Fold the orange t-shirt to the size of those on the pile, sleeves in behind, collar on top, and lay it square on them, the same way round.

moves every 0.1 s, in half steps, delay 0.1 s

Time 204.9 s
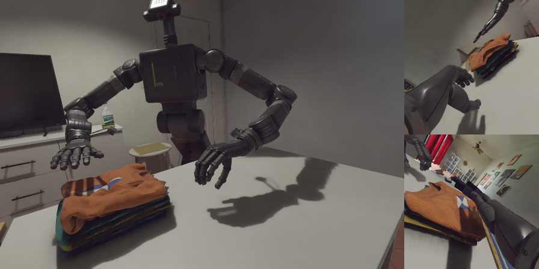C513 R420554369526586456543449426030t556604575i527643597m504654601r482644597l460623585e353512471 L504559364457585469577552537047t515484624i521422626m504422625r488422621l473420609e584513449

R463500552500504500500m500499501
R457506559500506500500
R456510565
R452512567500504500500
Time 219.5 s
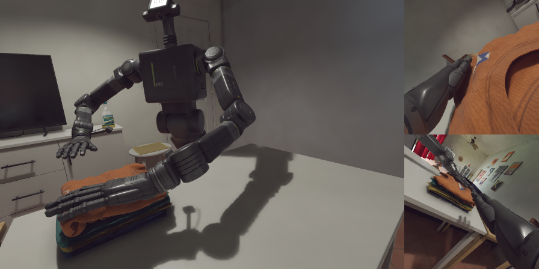C513 R397559400523586454538448423030t556604575i527643597m504653602r482644597l460623585e341507506 L448565336451586484581552527030t556396574i527357596m504346602r482355597l460377585e533524411

L500448500
L502444500500500498500
L504442500502500496500
L506442500504500492500
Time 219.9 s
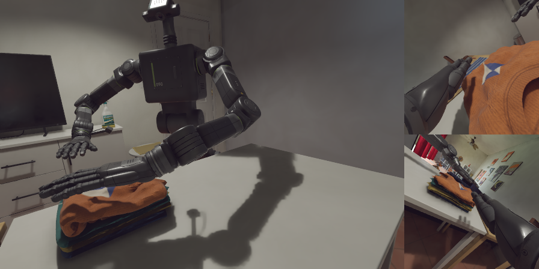C513 R397559400523586454538448423030t556604575i527643597m504653602r482644597l460623585e341507506 L448556336452586484582551527030t556396574i527357596m504346602r482355597l460377585e536522410

L506438496505500490500
L506434496505498486500
L508434494507498482500e516444465
L510434493509498479500
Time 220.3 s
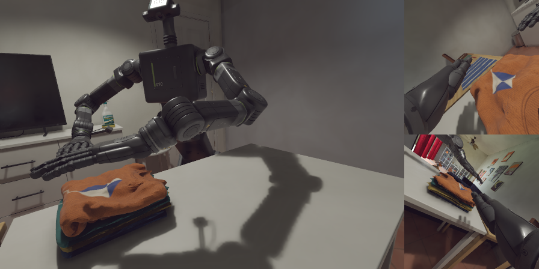C513 R397559400523586454538448423030t556604575i527643597m504653602r482644597l460623585e341507506 L449543335461591487586541529030t556396574i527357596m504346602r482355597l460377585e541512404

L510434491509498479500
L510436493509496479500
L512436493509496477500
L512438493509496479500
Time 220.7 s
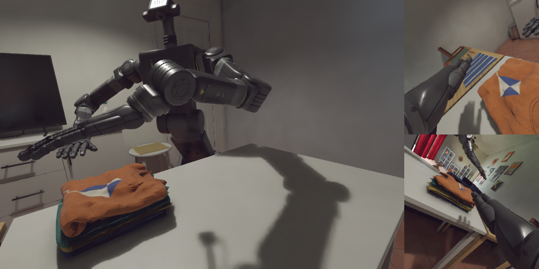C513 R397559400523586454538448423030t556604575i527643597m504653602r482644597l460623585e341507506 L452531334474596492590527534030t556396574i527357596m504346602r482355597l460377585e541501397

L510438493509498481500
L506444496507498484500
L506446496505498486500
L506452498505498488500
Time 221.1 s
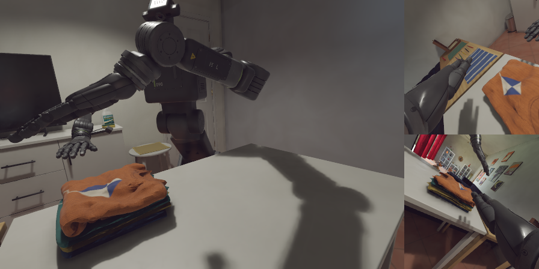C513 R397559400523586454538448423030t556604575i527643597m504653602r482644597l460623585e341507506 L453520333486599497592514536030t556396574i527357596m504346602r482355597l460377585e537493393

L506454498503500490500
L504458500504500494500
L502462500502500496500
L502468502
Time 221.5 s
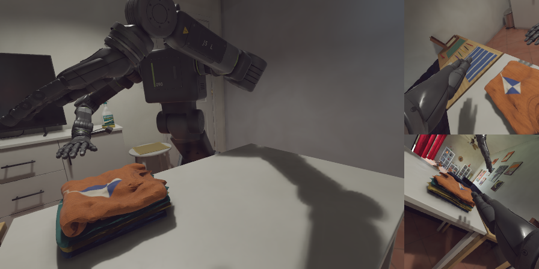C513 R397559400523586454538448423030t556604575i527643597m504653602r482644597l460623585e341507506 L454512332491600500593508537030t556396574i527357596m504346602r482355597l460377585e535487391

L502472502
L502484502
hold
hold
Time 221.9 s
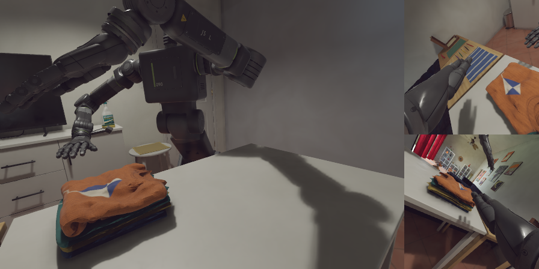C513 R397559400523586454538448423030t556604575i527643597m504653602r482644597l460623585e341507506 L454509332492600500593508537030t556396574i527357596m504346602r482355597l460377585e534486391

hold
R498492506502500502500 L511496509
R497488510 L519496515
R495482516502500502500 L531496522
R495478518502500500500 L536496526e543498510
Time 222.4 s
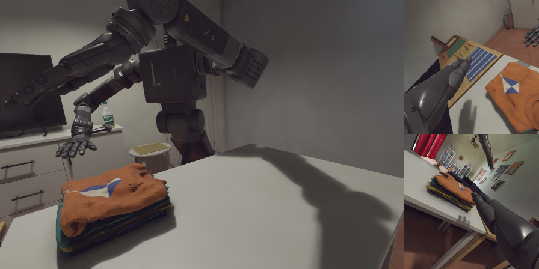C513 R396558401522586455538450423030t556604575i527643597m504653602r482644597l460623585e341506507 L456509334492600499593508537030t556396574i527357596m504346602r482355597l460377585e536486391

R491474523504500502500 L542496530e549500513
R489472523504500502500 L544494531
R487472525504500502500 L550496535
R488470527504500502500 L552494537
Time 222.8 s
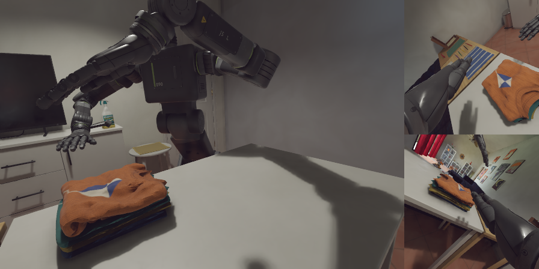C513 R394553406521588457538452421030t556604575i527643597m504653602r482644597l460623585e338499510 L465508340491600499593508537030t556396574i527357596m504346602r482355597l460377585e548487395

R488468531504500502500 L556494539
R488468531504500504500 L556492539
R488468529504500504500 L554494539
R488468527506500502500 L552494539
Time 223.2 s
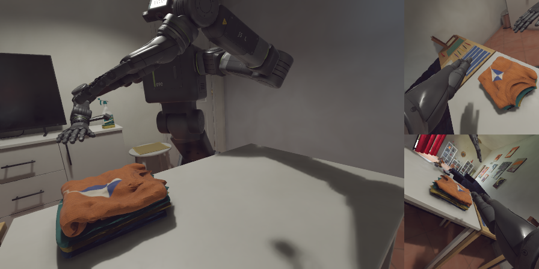C513 R391547411519589459539455420030t556604575i527643597m504653602r482644597l460623585e335490515 L476507347491600499593508537030t556396574i527357596m504346602r482355597l460377585e560487400

R486470527506500502500 L550496537
R487472525504500502500 L548494533
R491476523504500502500 L542496530
R491478521 L538496526
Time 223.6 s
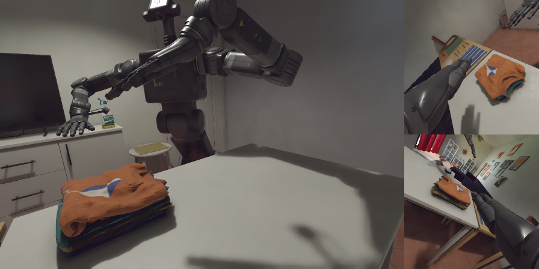C513 R388542416518591462540458418030t556604575i527643597m504653602r482644597l460623585e334482518 L485507354491600499593508537030t556396574i527357596m504346602r482355597l460377585e569486407

R491482517 L531496522
R493486512502500502500 L525496519
R496490508 L515498511
hold
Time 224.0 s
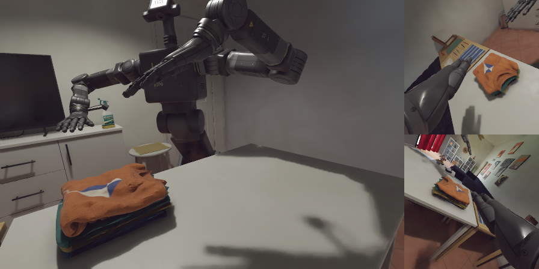C513 R387539419517591463540459418030t556604575i527643597m504653602r482644597l460623585e334478520 L490506358491600499593508537030t556396574i527357596m504346602r482355597l460377585e573485410

hold
hold
hold
hold
R502498500 L500500498
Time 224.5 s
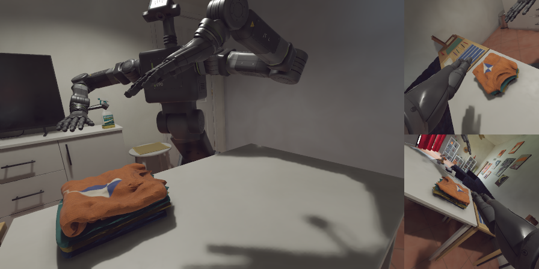C513 R387539419517592464540460418030t556604575i527643597m504653602r482644597l460623585e334477520 L490506358491600500593508537030t556396574i527357596m504346602r482355597l460377585e574485411

hold
hold
hold
hold
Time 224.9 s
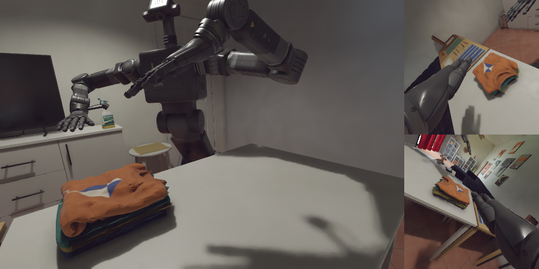C513 R387539419517592464540460418030t556604575i527643597m504653602r482644597l460623585e334478520 L490506358491600500593508537030t556396574i527357596m504346602r482355597l460377585e574485410

hold
hold
hold
hold
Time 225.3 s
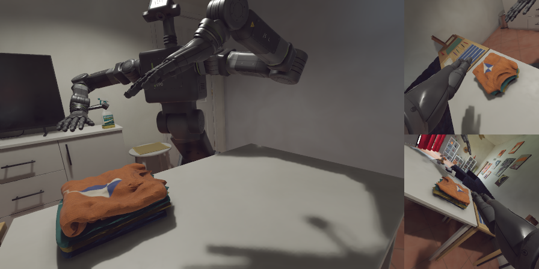C513 R387539419517592464540460418030t556604575i527643597m504653602r482644597l460623585e334478520 L490506358491600500593508537030t556396574i527357596m504346602r482355597l460377585e574485410

hold
hold
hold
hold
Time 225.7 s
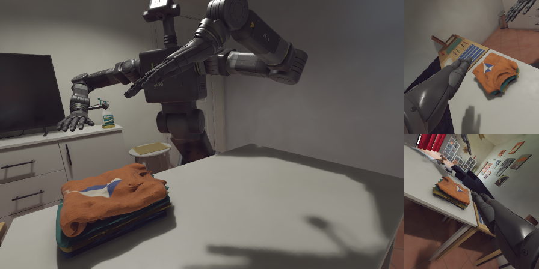C513 R387539419517592464540460418030t556604575i527643597m504653602r482644597l460623585e334478520 L490506358491600500593508537030t556396574i527357596m504346602r482355597l460377585e574485410

done
